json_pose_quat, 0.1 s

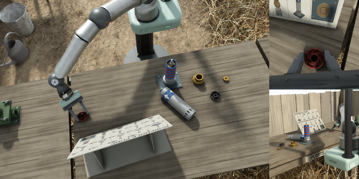R 633 -458 25, 63 33 -71, 46 -89 0, 51. Base. Camera 1102 -170 1124, -45 1 -89, 17 98 -8
{"arm": {"position": [0.633, -0.458, 0.025], "rotation": [0.090, -0.898, -0.220, -0.371], "gripper": 0.051}, "base": [0.000, 0.000, 0.000]}

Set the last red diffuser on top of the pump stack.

{"arm": {"position": [0.629, -0.438, 0.049], "rotation": [0.093, -0.896, -0.226, -0.371], "gripper": 0.034}}
